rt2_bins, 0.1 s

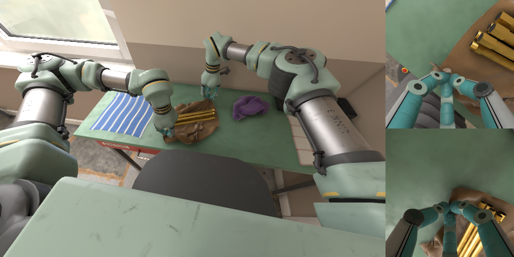R 605 20 787, -1 0 -100, -99 -17 1, 1, tips 0 -9 148, 9 4 149, -5 4 148. L 363 161 782, 0 0 -100, 98 -18 0, 0, tips 0 7 148, 9 -1 148, 1 -5 146. Base. Head 10 56. Camera 96 14 1246, 55 10 -83, 17 -99 0

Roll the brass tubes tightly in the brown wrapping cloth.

0 129 127 128 128 128 129 164 128 128 128 128 128 128 128 128 128 127 129 125 128 128 137 165 128 128 128 128 128 128 128 128 128 128 128 128 128 128
